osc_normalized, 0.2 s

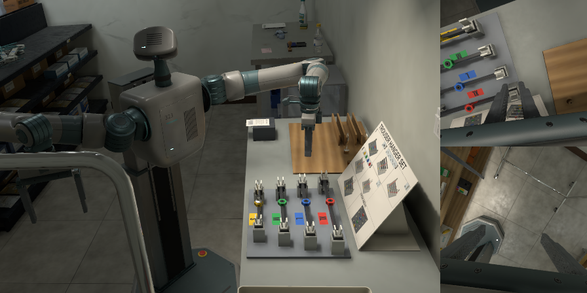R 220 -566 283, 0 0 -100, -54 -84 0, 128. L 505 279 186, 0 0 -100, -47 88 0, 24. Base. Camera 1255 -946 974, -62 63 -47, 74 67 -8

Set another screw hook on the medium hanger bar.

[0.000, 0.002, 0.001, 0.000, 0.000, 0.000, -1.00, 0.022, 0.163, -0.013, -0.006, 0.003, 0.224, 0.62, 0.000, 0.000, 0.000]
